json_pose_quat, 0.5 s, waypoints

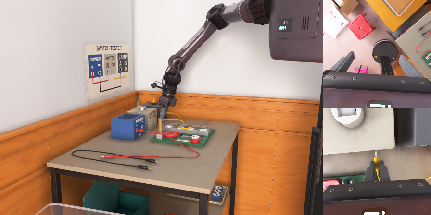R 305 -658 49, 19 -17 -97, -65 -76 0, 11. L 487 202 523, 0 0 -100, 0 -100 0, 110. Base. Camera 814 724 413, -34 -92 -21, -94 34 0
{"right": {"position": [0.305, -0.658, 0.049], "rotation": [0.046, 0.930, -0.345, 0.121], "gripper": 0.011}, "left": {"position": [0.487, 0.202, 0.523], "rotation": [0.001, -1.000, 0.000, 0.001], "gripper": 0.110}, "base": [0.000, 0.000, 0.000]}

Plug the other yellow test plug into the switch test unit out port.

{"right": {"position": [0.321, -0.672, 0.049], "rotation": [0.047, 0.929, -0.345, 0.122], "gripper": 0.000}}
